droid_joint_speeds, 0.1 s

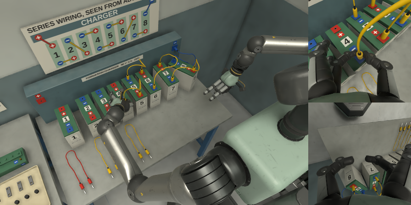R joints 86 66 -94 122 -69 5 55, 427 -230 986, 0 33 -95, -1 95 33, 24, tips 0 -22 129, 23 102 129, 0 20 130, -23 101 130. L joints 19 23 -2 87 -58 -31 114, 680 207 927, 64 -47 -61, -66 -74 -12, 8, tips 0 15 144, 23 -77 145, 0 -11 146, -23 -78 145. Torso joints 811. Base. Camera 7 451 1918, 48 -31 -82, -51 -86 2

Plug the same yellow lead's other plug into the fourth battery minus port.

[0.00, 0.00, 0.00, 0.00, 0.00, 0.00, 0.00, 0.80, 0.000, 0.000, 0.000, 0.000, 0.000, 0.000, 0.000, 0.000, 0.000, 0.000, 0.000, 0.000, 0.00, 0.00, 0.00, -0.02, 0.01, 0.01, -0.02, 1.00, 0.000, 0.000, 0.000, 0.000, 0.000, 0.000, 0.000, 0.000, 0.000, 0.000, 0.000, 0.000, 0.000, 0.000, 0.000, 0.00]
